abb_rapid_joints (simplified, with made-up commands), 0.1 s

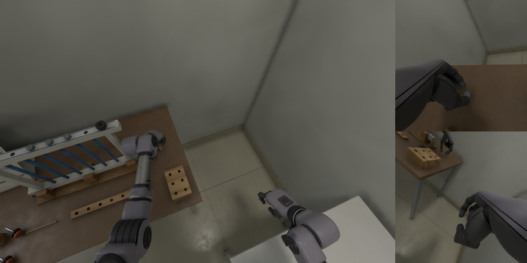R joints -36 23 134 21 -58 -6, 288 -292 106, 0 0 -100, 94 35 0, 7, tips 16 31 108, 22 62 110, 5 44 74, -11 40 66, -27 38 59. L joints 29 -8 59 12 -56 -32, 626 141 46, 0 0 -100, -86 51 0, 24, tips 15 -27 125, 22 -66 126, 5 -66 125, -11 -40 66, -27 -37 60. Torso joints 477. Base. Head -6 60. Camera 226 -7 854, 50 -6 -87, -11 -99 0
T_ROB_R: MoveAbsJ [-36.4,22.7,133.9,21.4,-58.0,-5.6], v10, fine, tool0;
T_ROB_R: g_MoveTo 6.9;
T_ROB_R: Set_thumb [15.7,30.9,108.3];
T_ROB_R: Set_index [22.2,61.8,109.8];
T_ROB_R: Set_middle [5.0,43.7,74.1];
T_ROB_R: Set_ring [-11.3,40.3,66.1];
T_ROB_R: Set_little [-27.1,37.9,59.1];
T_ROB_L: MoveAbsJ [29.2,-8.1,59.4,12.0,-56.2,-32.3], v10, fine, tool0;
T_ROB_L: g_MoveTo 23.9;
T_ROB_L: Set_thumb [15.2,-27.4,124.6];
T_ROB_L: Set_index [22.2,-66.1,125.5];
T_ROB_L: Set_middle [5.0,-66.4,125.2];
T_ROB_L: Set_ring [-11.3,-40.0,66.0];
T_ROB_L: Set_little [-27.0,-37.4,59.7];
Set_torso [477.1];
Set_base [0.0,0.0,0.0];
Set_head [-6.4,59.9];

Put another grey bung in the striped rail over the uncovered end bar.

T_ROB_R: Set_thumb [15.8,30.9,108.3];
T_ROB_R: Set_index [21.7,61.2,109.8];
T_ROB_R: Set_middle [5.0,43.9,73.5];
T_ROB_R: Set_ring [-11.5,40.3,66.2];
T_ROB_R: Set_little [-27.3,37.8,58.6];
T_ROB_L: MoveAbsJ [30.0,-7.8,54.7,12.8,-52.4,-33.4], v200, fine, tool0;
T_ROB_L: Set_thumb [15.0,-27.8,124.8];
T_ROB_L: Set_index [22.2,-66.2,126.0];
T_ROB_L: Set_middle [5.0,-65.8,125.2];
T_ROB_L: Set_ring [-11.6,-40.0,65.2];
T_ROB_L: Set_little [-27.6,-37.3,59.0];
